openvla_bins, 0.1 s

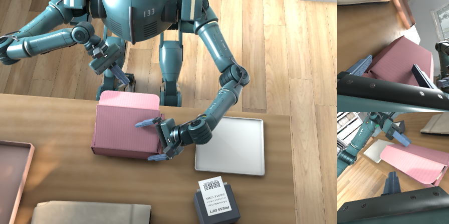R -146 -106 1335, 62 73 28, -71 68 -18, 0. L -74 98 1307, -82 18 55, -33 -92 -19, 110. Base. Camera 1315, 1 -45 -90

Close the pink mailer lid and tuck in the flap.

141 128 126 131 121 140 0 128 128 128 128 128 128 255 128 128 128
